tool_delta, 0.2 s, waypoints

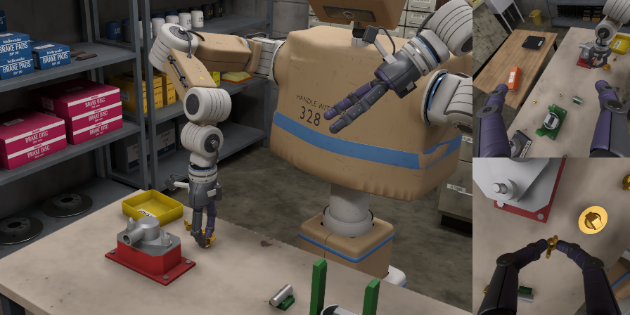R -65 659 1077, 1 100 -1, 35 0 94, 9, tips 0 -12 146, 0 13 146. L 162 307 872, -78 62 -5, 10 20 98, 126, tips 0 75 146, 0 -74 147. Base. Camera 1526, 0 40 92, 100 -1 0

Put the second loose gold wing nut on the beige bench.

R477515532501499513491t500518492i500478489 L500500500 B500500500
